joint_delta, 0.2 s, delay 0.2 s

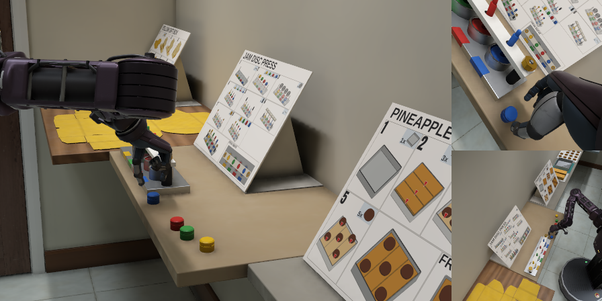R joints 101 71 -118 142 41 -75 91, 400 -226 55, -1 -1 -100, 98 -18 0, 25, tips 12 13 104, 13 65 105, 6 37 62, -8 34 55, -18 33 49. Torso joints 578. Base. Camera -423 -1148 463, 72 63 -27, 66 -75 1

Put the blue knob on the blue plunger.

R485494496492483507507501t500500501i500501500m500500500r500500500l500500501 B500500500
